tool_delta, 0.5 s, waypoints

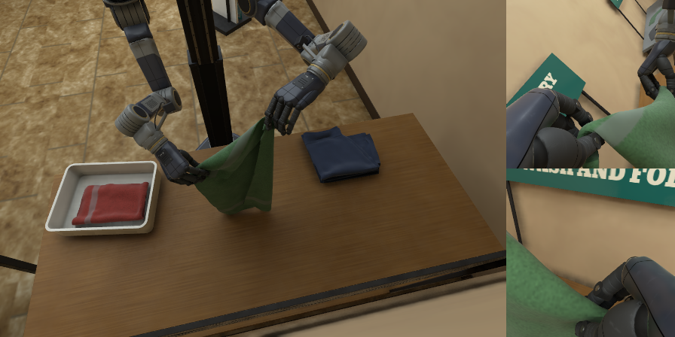R -157 688 389, 60 80 7, 34 -18 -92, 0, tips 15 37 125, 23 53 126, 5 52 127, -12 47 121, -27 49 109. L 57 524 432, -26 91 -33, 74 40 54, 0, tips 24 -57 120, 21 -74 125, 5 -46 125, -13 -56 122, -28 -58 109. Base. Camera 1079, -1 86 50, 100 1 0

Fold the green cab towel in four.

R501525472492483504499t503529488i496483493m499489494r500500500l500500500 L477499503500495483501t494490494i500507499m500505498r500499500l500500500 B500500500
